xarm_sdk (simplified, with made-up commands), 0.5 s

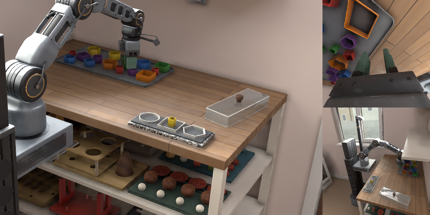R 615 -49 83, 0 -1 -100, -73 -68 1, 36. Base. Camera -1087 -1094 827, 80 42 -42, 49 -87 7
arm.set_servo_cartesian([614.7, -49.2, 83.3, 179.6, -0.1, -46.9])
arm.set_gripper_position(325)
base.move(0.0, 0.0, 0.0)

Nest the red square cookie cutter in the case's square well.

arm.set_servo_cartesian([673.5, 26.2, 69.2, 179.7, -0.2, -57.3])
base.move(0.1, 0.0, 0.0)
